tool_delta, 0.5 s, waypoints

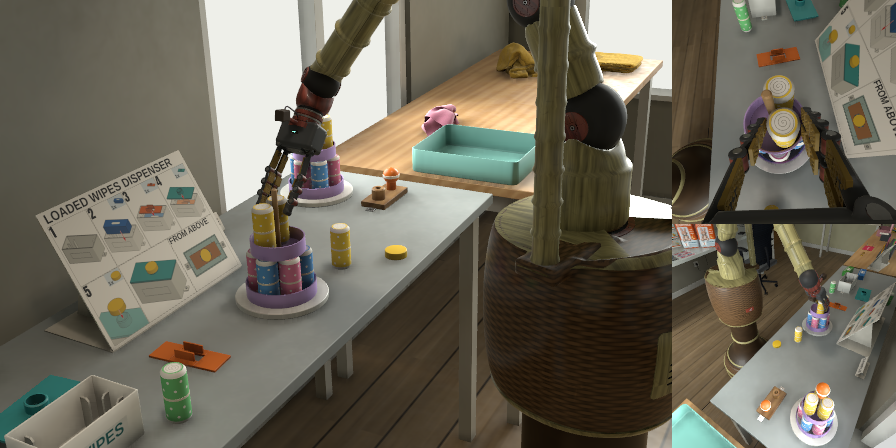R -156 695 1746, -36 78 -50, -81 0 58, 49. Camera 901, -2 39 92, 100 5 0

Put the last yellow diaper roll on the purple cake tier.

R478487432494500506500
